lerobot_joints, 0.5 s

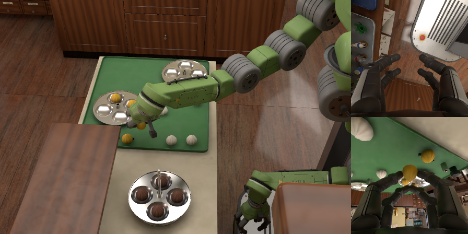R joints -37 46 24 34 96 133 130, 626 42 912, 29 -49 -82, 86 50 0, 27, tips 19 -20 147, 18 23 146, -18 6 146, -18 -6 146. L joints -4 -42 17 98 25 -87 50, 213 188 560, 0 0 -100, -94 -34 0, 39, tips 18 27 147, 18 -27 147, -18 -27 147, -18 27 147. Torso joints 642. Base. Camera 397 997 1889, 8 -70 -71, -99 -12 1
{"right_j1.pos": -37.4, "right_j2.pos": 45.6, "right_j3.pos": 23.5, "right_j4.pos": 34.2, "right_j5.pos": 95.5, "right_j6.pos": 132.6, "right_j7.pos": 129.6, "right_grip.pos": 21, "right_thumb_x.pos": 18.5, "right_thumb_y.pos": -19.9, "right_thumb_z.pos": 146.6, "right_index_x.pos": 18.4, "right_index_y.pos": 22.9, "right_index_z.pos": 146.4, "right_middle_x.pos": -18.4, "right_middle_y.pos": 5.9, "right_middle_z.pos": 146.1, "right_ring_x.pos": -18.4, "right_ring_y.pos": -5.9, "right_ring_z.pos": 146.1, "left_j1.pos": -4.4, "left_j2.pos": -41.8, "left_j3.pos": 17.1, "left_j4.pos": 97.8, "left_j5.pos": 25.4, "left_j6.pos": -86.9, "left_j7.pos": 49.5, "left_grip.pos": 31, "left_thumb_x.pos": 18.4, "left_thumb_y.pos": 27.5, "left_thumb_z.pos": 146.8, "left_index_x.pos": 18.4, "left_index_y.pos": -27.3, "left_index_z.pos": 146.6, "left_middle_x.pos": -18.4, "left_middle_y.pos": -27.4, "left_middle_z.pos": 146.6, "left_ring_x.pos": -18.4, "left_ring_y.pos": 27.4, "left_ring_z.pos": 146.6, "t1.pos": 641.8, "forward.pos": 0.0, "left.pos": 0.0, "turn_left.pos": 0.0}

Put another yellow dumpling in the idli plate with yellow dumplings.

{"right_j1.pos": -27.9, "right_j2.pos": 44.0, "right_j3.pos": 20.7, "right_j4.pos": 40.1, "right_j5.pos": 109.3, "right_j6.pos": 113.3, "right_j7.pos": 120.2, "right_grip.pos": 9, "right_thumb_x.pos": 18.5, "right_thumb_y.pos": -15.2, "right_thumb_z.pos": 145.0, "right_index_x.pos": 18.4, "right_index_y.pos": 15.3, "right_index_z.pos": 144.1, "right_middle_x.pos": -18.4, "right_middle_y.pos": -1.8, "right_middle_z.pos": 142.5, "right_ring_x.pos": -18.4, "right_ring_y.pos": 1.7, "right_ring_z.pos": 142.6, "left_j1.pos": -4.4, "left_j2.pos": -41.8, "left_j3.pos": 17.1, "left_j4.pos": 97.8, "left_j5.pos": 25.4, "left_j6.pos": -86.9, "left_j7.pos": 49.4, "left_grip.pos": 31, "left_thumb_x.pos": 18.4, "left_thumb_y.pos": 27.7, "left_thumb_z.pos": 146.8, "left_index_x.pos": 18.4, "left_index_y.pos": -27.9, "left_index_z.pos": 146.8, "left_middle_x.pos": -18.4, "left_middle_y.pos": -27.9, "left_middle_z.pos": 146.8, "left_ring_x.pos": -18.4, "left_ring_y.pos": 27.7, "left_ring_z.pos": 146.8, "t1.pos": 641.8, "forward.pos": -0.1, "left.pos": -0.1, "turn_left.pos": 0.0}
